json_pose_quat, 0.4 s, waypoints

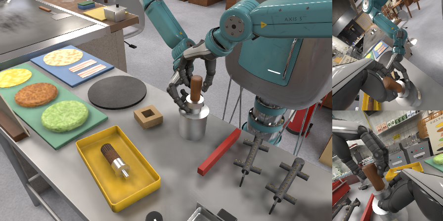R 440 -7 100, 5 91 -42, 100 -6 0, 21, tips 15 23 124, 15 72 125, 7 45 62. L 440 -1 177, 0 1 -100, -18 98 1, 36, tips 15 -21 125, 24 -72 125, 6 -72 125. Base. Camera 864 415 544, -48 -62 -62, -79 61 1
{"right": {"position": [0.440, -0.007, 0.100], "rotation": [0.368, -0.612, -0.580, -0.392], "gripper": 0.021, "thumb": [0.015, 0.023, 0.124], "index": [0.015, 0.072, 0.125], "middle": [0.007, 0.045, 0.062]}, "left": {"position": [0.440, -0.001, 0.177], "rotation": [0.000, 0.088, -0.996, -0.005], "gripper": 0.036, "thumb": [0.015, -0.021, 0.125], "index": [0.024, -0.072, 0.125], "middle": [0.006, -0.072, 0.125]}, "base": [0.000, 0.000, 0.000]}

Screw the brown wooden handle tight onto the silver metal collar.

{"right": {"position": [0.440, -0.006, 0.100], "rotation": [0.369, -0.612, -0.579, -0.392], "gripper": 0.006, "thumb": [0.017, 0.046, 0.118], "index": [0.018, 0.049, 0.119]}, "left": {"position": [0.439, -0.001, 0.177], "rotation": [0.003, 0.349, -0.937, -0.001]}}
